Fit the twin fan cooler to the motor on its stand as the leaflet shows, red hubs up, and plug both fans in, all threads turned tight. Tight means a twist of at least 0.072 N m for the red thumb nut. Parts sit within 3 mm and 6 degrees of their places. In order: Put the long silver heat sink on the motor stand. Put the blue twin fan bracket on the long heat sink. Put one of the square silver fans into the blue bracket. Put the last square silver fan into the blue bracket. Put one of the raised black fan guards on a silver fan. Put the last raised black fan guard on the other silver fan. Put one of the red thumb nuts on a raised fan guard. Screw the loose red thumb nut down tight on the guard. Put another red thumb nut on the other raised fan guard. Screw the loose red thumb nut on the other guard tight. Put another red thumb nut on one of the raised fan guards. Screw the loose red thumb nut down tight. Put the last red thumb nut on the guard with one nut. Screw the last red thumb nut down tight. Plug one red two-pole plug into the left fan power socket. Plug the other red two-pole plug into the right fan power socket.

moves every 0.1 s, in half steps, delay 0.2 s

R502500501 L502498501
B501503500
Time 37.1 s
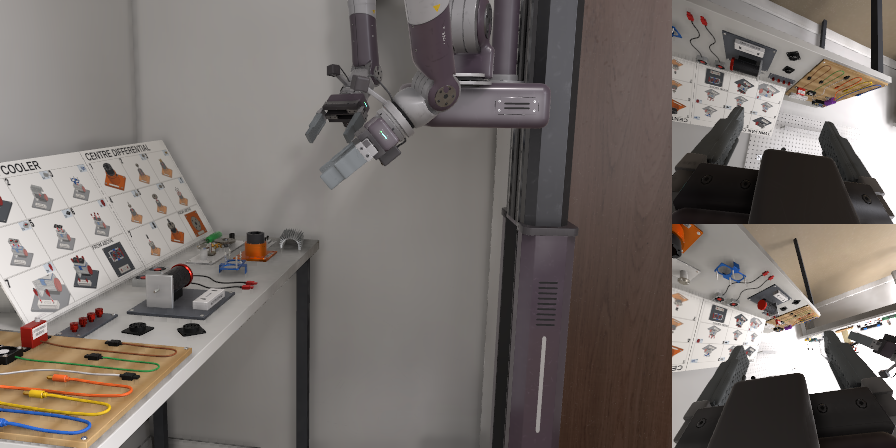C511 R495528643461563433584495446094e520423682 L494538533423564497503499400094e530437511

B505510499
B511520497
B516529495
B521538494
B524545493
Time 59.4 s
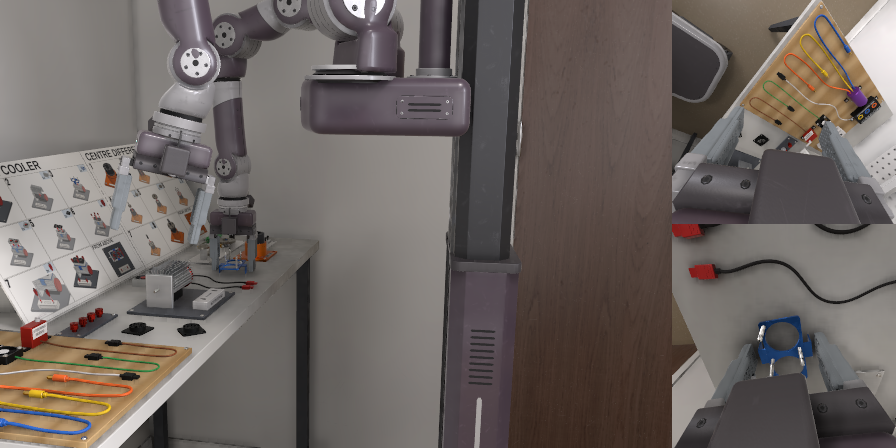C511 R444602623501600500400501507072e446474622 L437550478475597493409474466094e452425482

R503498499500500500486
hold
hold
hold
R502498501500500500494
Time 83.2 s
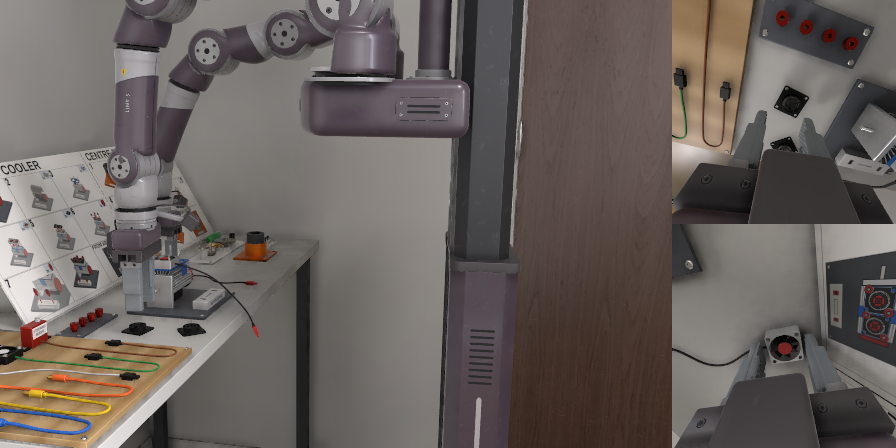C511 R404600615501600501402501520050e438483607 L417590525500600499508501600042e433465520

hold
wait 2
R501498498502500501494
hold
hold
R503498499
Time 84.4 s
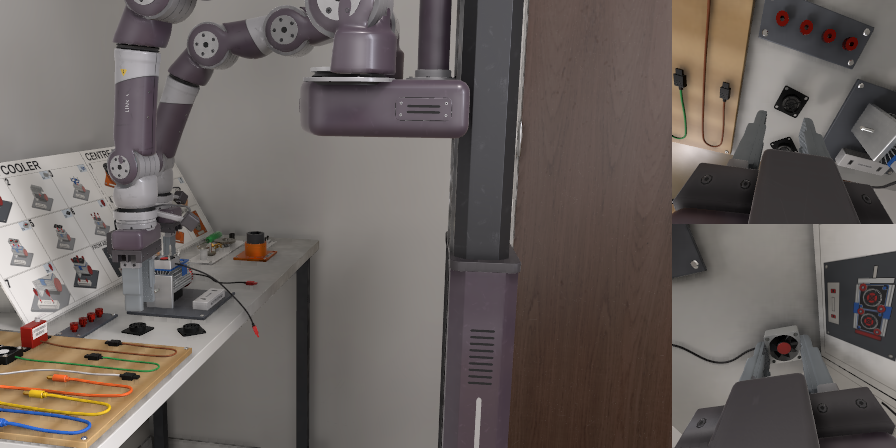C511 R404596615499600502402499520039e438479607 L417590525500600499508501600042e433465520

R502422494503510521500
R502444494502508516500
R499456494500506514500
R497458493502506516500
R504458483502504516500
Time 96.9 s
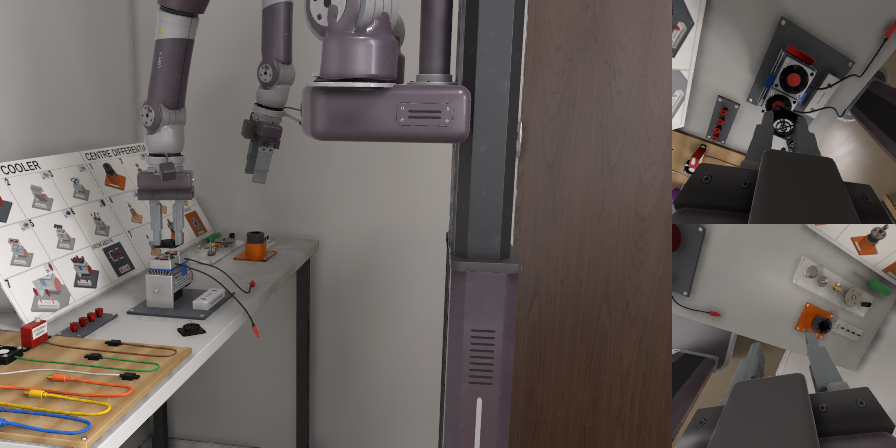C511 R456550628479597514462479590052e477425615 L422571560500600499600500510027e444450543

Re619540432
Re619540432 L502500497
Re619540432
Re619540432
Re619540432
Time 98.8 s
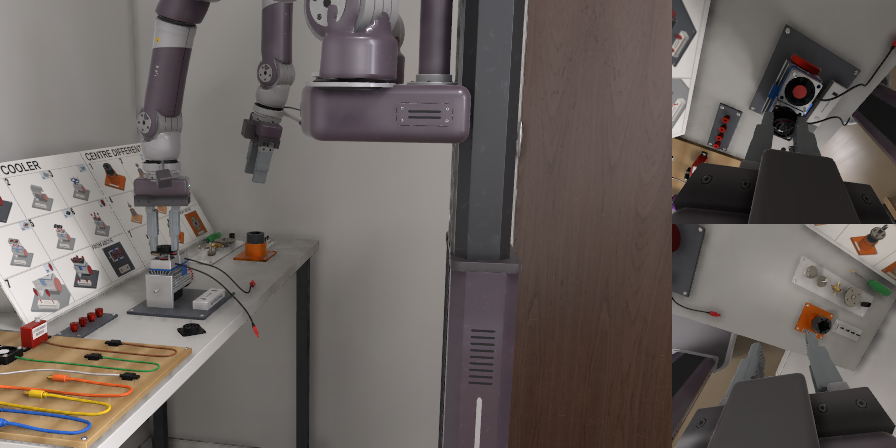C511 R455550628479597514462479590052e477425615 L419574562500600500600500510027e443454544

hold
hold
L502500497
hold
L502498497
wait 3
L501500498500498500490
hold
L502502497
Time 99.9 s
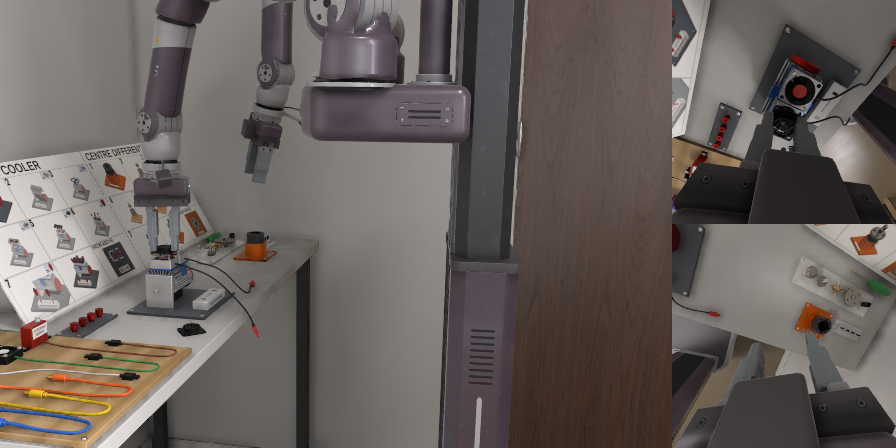C511 R455550628479597514462479590052e477425615 L419574562500600500600500510027e443454544

L502504497
L501504498
L503504499
L503506499
L501508498
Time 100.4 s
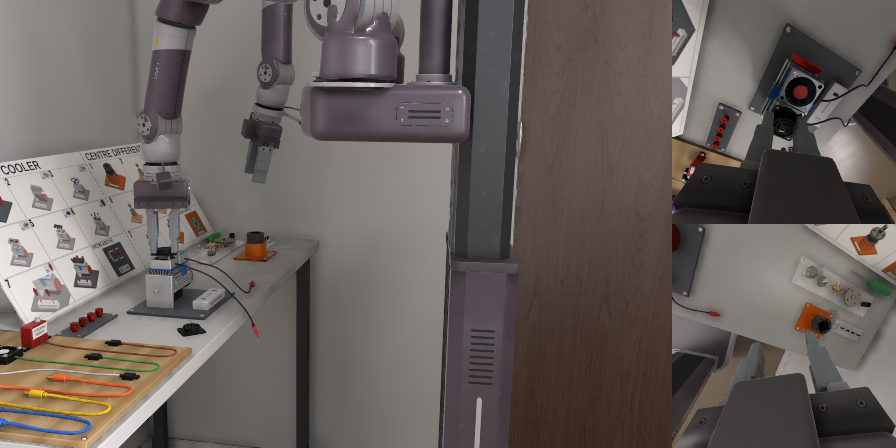C511 R455550628479597514462479590052e477425615 L419575562500600500599500511026e443455544

L501506498
L502506497502500501500
L502506497
L502506497
hold
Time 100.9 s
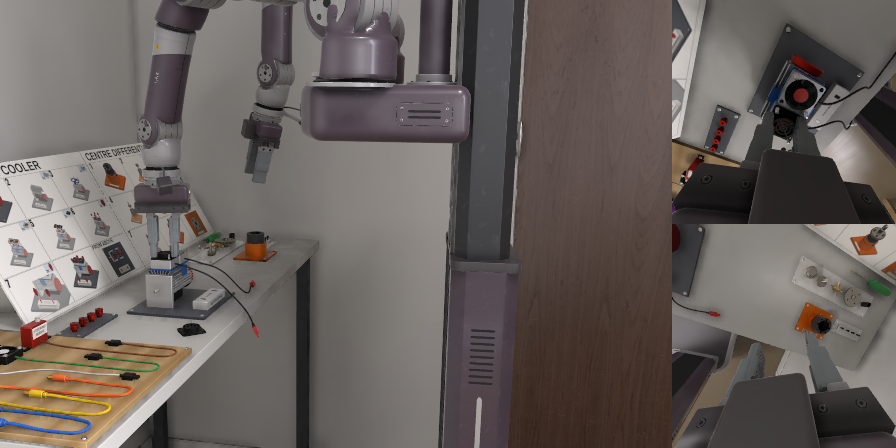C511 R455550628479597514462479590052e477425615 L419578562500600500599500511026e443457544

hold
L502504497
L502500497
hold
L502500497500500500510
L502500497500500500506
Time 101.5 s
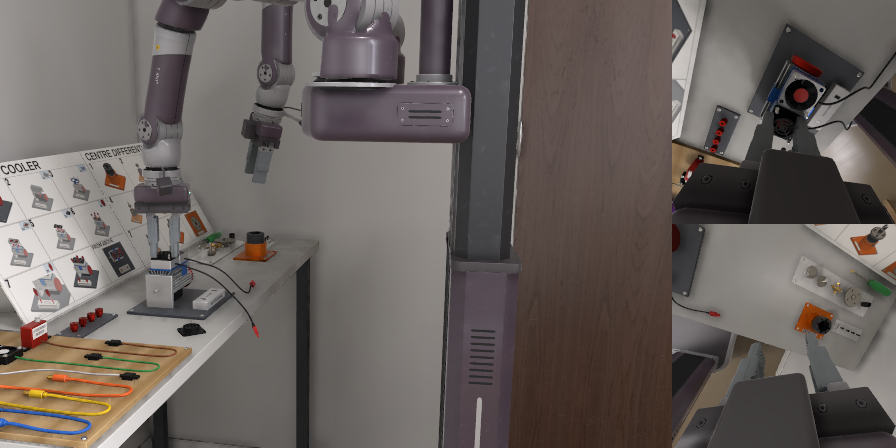C511 R455550628479597514462479590052e477425615 L419578562500600500599500511026e442457544

hold
hold
L501494498501500503504
L503474495504496505500
L506452487506492509506
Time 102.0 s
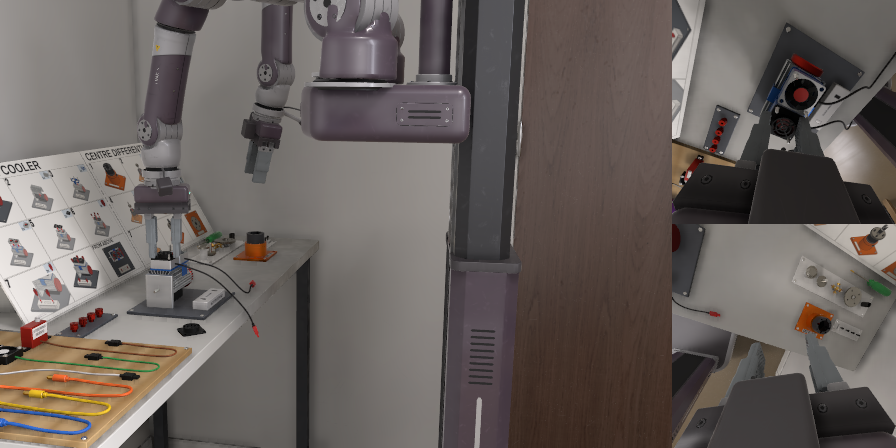C511 R455550628479597514462479590052e477425615 L419578562500600500599500511032e442457544

L513448473510486514500
L520456458515480517500
L528474442515474517500
L533488431513472516500
L537494426513470513500
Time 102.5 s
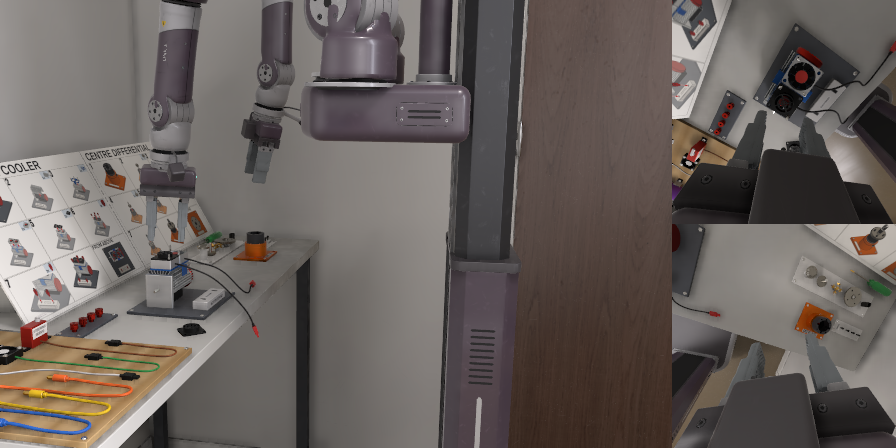C511 R456550628479597514462479590052e477425615 L422568557489599508597509521042e445445540

L539498425511468509500
L539508430504468501500
L536520435498470489500
L528540449495472482500
L525560462493472478500
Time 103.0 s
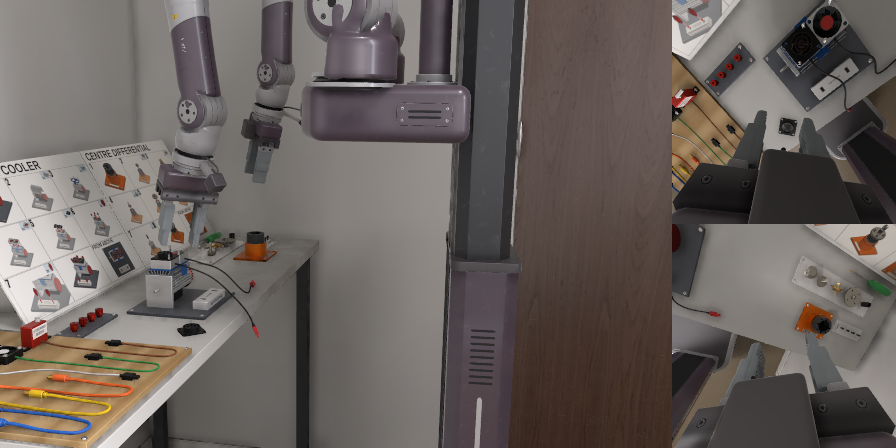C511 R455550628479597514462479590052e477425615 L432567538477596512586514549042e443442531

L519576474491474477500
L515582481493478478500
L513570487495484482500
L511548490496488488500
L503522495
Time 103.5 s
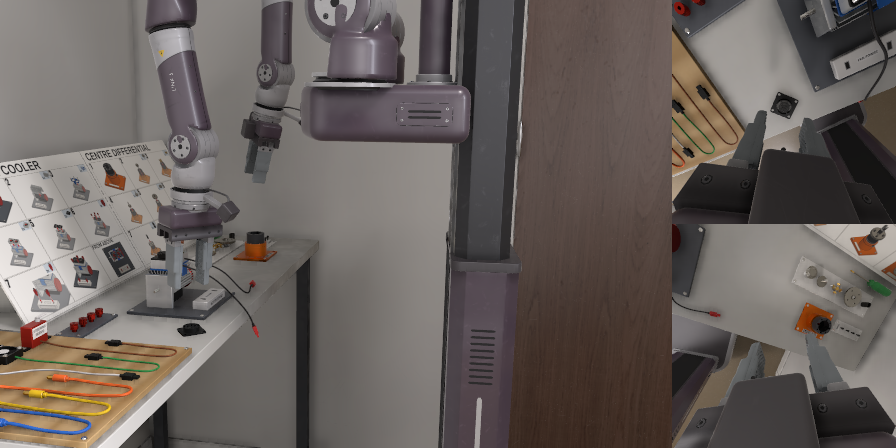C511 R455550628479597514462479590052e477425615 L437584528494600503573502568042e436458528

hold
hold
hold
L503498499
hold
L501512498
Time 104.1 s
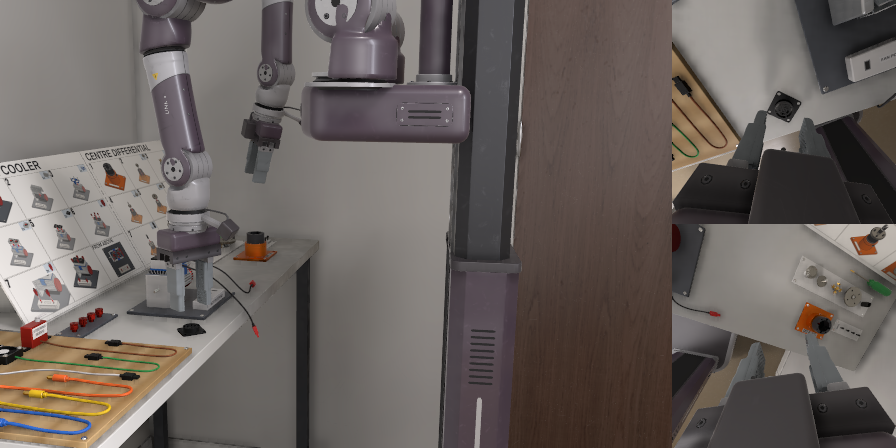C511 R455550628479597514462479590052e477425615 L438591527499600501569500572042e435464528

L498534499500498500500
L498546499500498500495
L498544499
L501530498
hold
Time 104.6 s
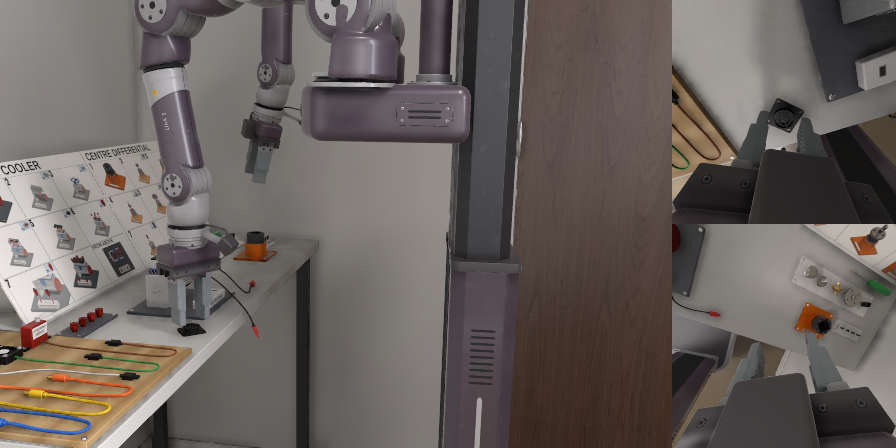C511 R455550628479597514462479590052e477425615 L438599527500600501569500573037e434471528

hold
L501498498
L501500498500500500485
hold
hold
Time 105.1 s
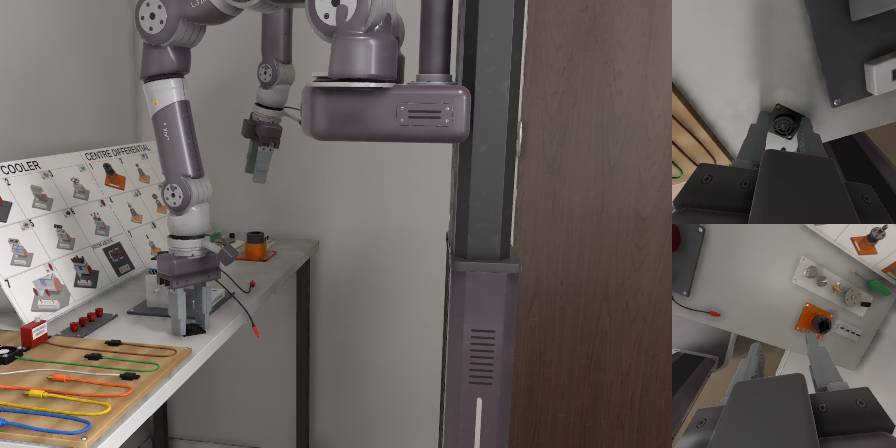C511 R456550628479597514462479590052e477425615 L438601527499600501569500573037e434475528

hold
hold
L503498499500500500494
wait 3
L498472503502504504500
L495444508503508507500
L491428521504514512500
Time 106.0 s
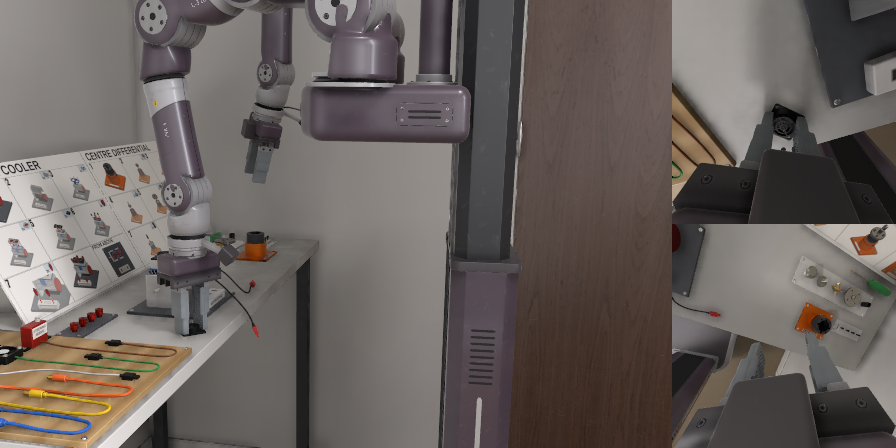C511 R455550628479597514462479590052e477425615 L438601527499600501569500572027e434475528

L485422533507522519500
L481416543508528520500
L479414546508528520500
L479424551507528522500
L478434555507530519500
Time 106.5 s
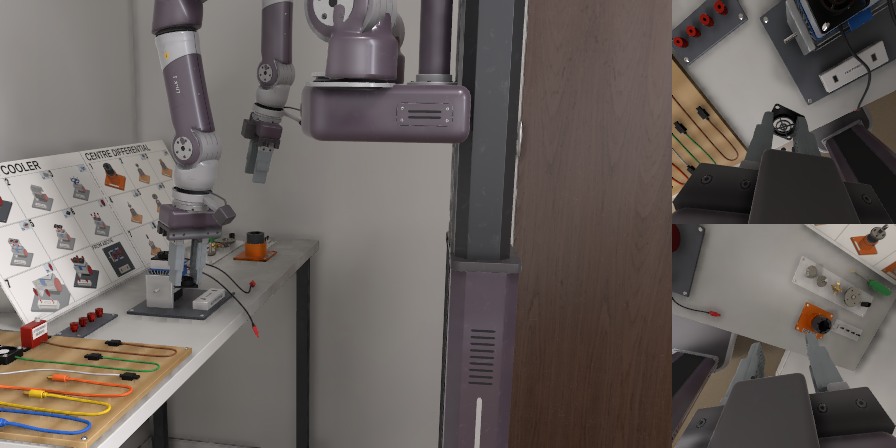C511 R456550628479597514462479590052e477425615 L434580535485599508581507559027e439457532

L480456563500530507500
L478480570493530493500
L476496573488530485500
L475504575487530484500
L478510574485528483500
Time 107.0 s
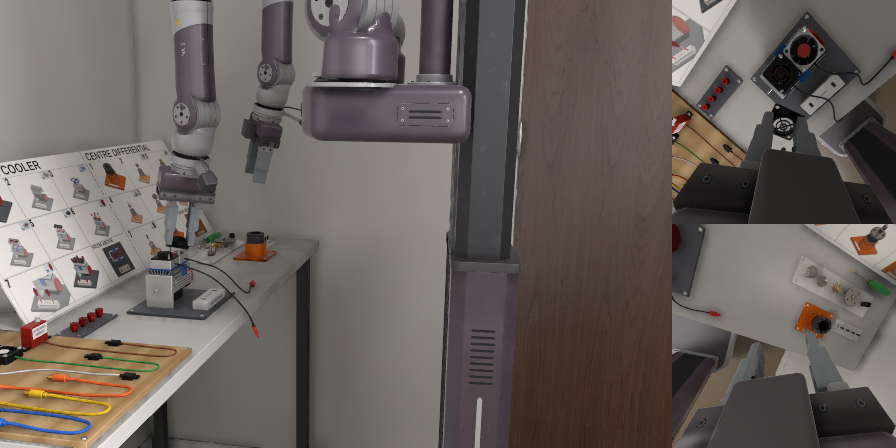C511 R456550628479597514462479590052e477425615 L428568552483598512593512535027e446444538

L480510571485526486500
L487508556489520488500
L490504537494512491500
L496502517498506496500
hold
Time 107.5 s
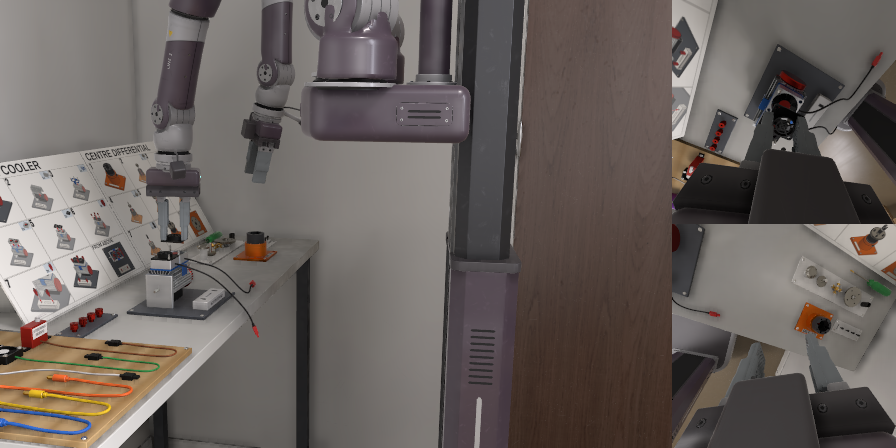C511 R455550628479597514462479590052e477425615 L422571570498600501599502512027e447451548

hold
hold
L501504498
L500508500
L501512498
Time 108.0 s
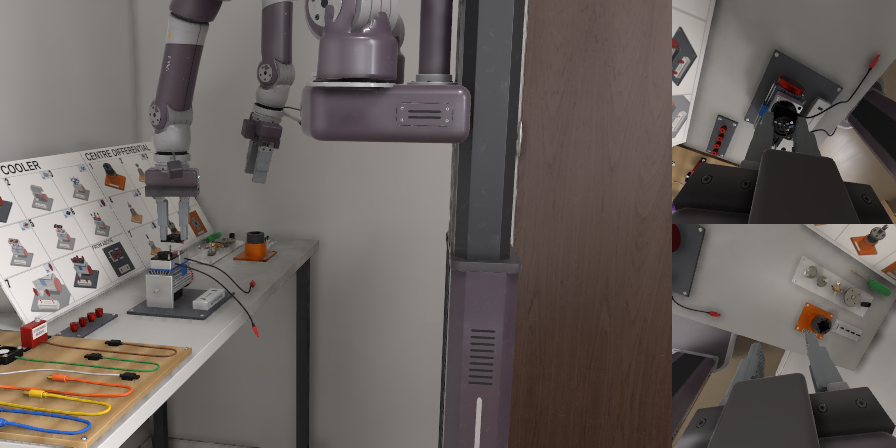C511 R456550628479597514462479590052e477425614 L422571572499600501599501510027e447453549

L502512497500500500500
L501506498
hold
hold
hold
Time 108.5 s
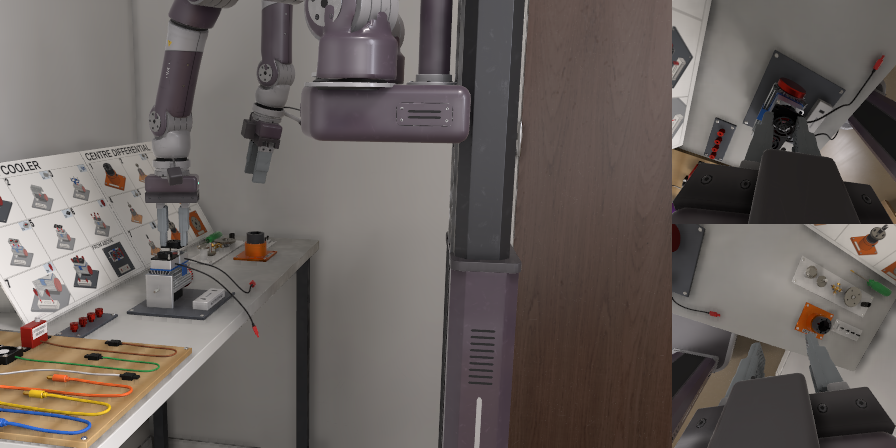C511 R455550628479597514462479590052e477425615 L421574572499600500599501510027e447456549

L502500497500500500490
L502502497
L502504497
L501504498
L501504498
L501504498
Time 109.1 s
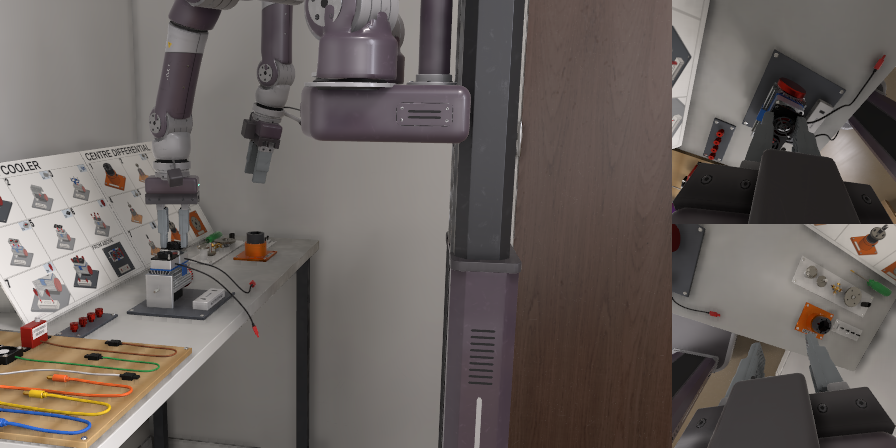C511 R455550628479597514462479590052e477425615 L422575572499600500599501510026e447457549

L501504498
L501506498
L502508497
L502508497
L501506498
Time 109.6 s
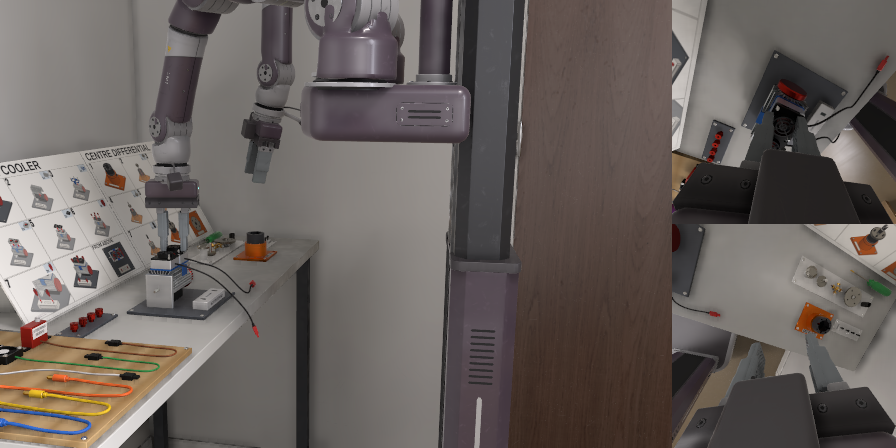C511 R455550628479597514462479590052e477425615 L422577572499600500599501510026e447458549

hold
L503506499500500500500
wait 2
L503502499
L503500499
L503498499
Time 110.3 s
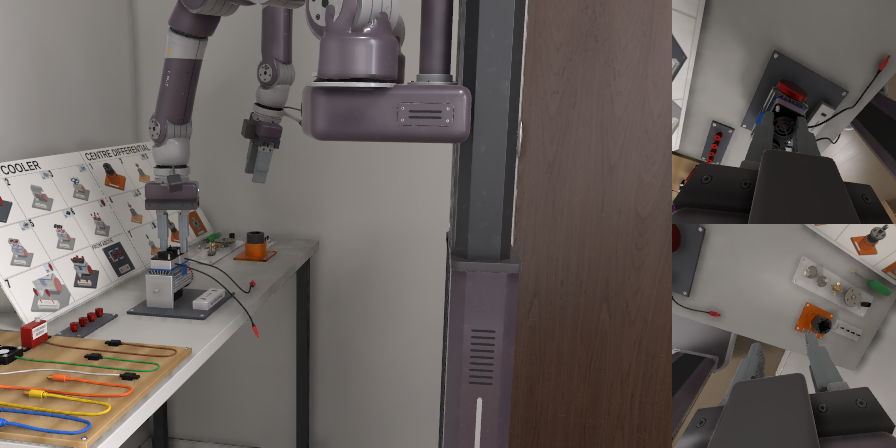C511 R456550628479597514462479590052e477425615 L421578572499600500599501510026e446459550

L504498498500500500510
L502498497500500500506
hold
L501498498
L499496497502500501500
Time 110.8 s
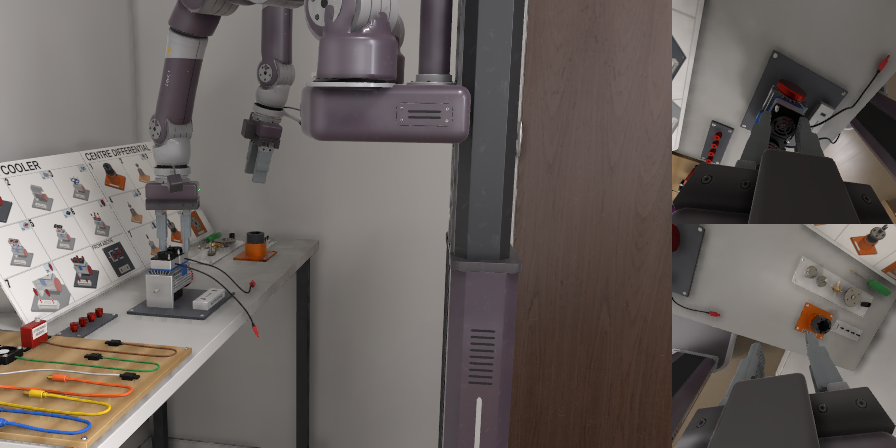C511 R455550628479597514462479590052e477425615 L422578572500600500599500510032e447459550

L494478491505498503500
L483460482509498508495
L469454468513496516500
L455460456516494523500
L456472457515494522500
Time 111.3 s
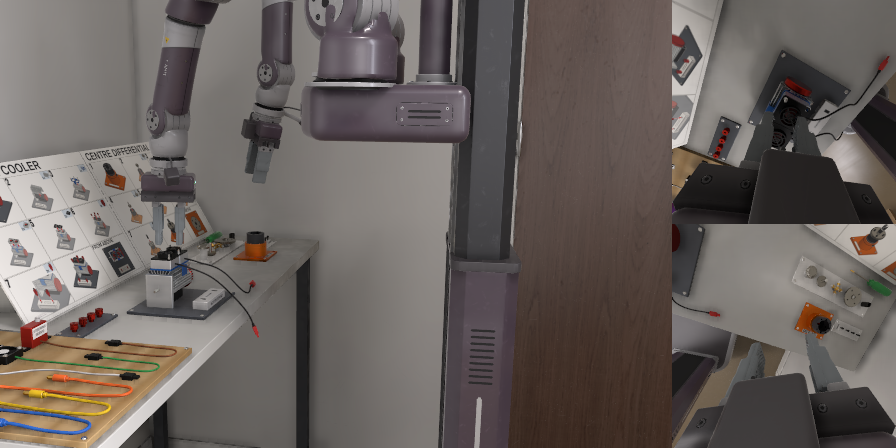C511 R456550628479597514462479590052e477425615 L419572569495600505599505511027e446454547

L464484464511494519500
L466490468508494517500
L463496461506494513500
L457512448502494508500
L454534439497496498500
